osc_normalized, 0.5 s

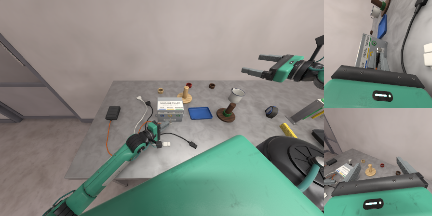R 372 -571 385, 96 15 -22, 19 -96 19, 110. L 430 -200 69, 31 -92 -22, -27 13 -95, 11. Camera 124 -34 604, 61 -27 -75, -40 -91 0

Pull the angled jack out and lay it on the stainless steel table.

[0.001, 0.002, 0.000, 0.000, 0.000, 0.000, -1.00, -0.077, 0.023, -0.164, 0.362, 0.294, 0.038, 1.00]
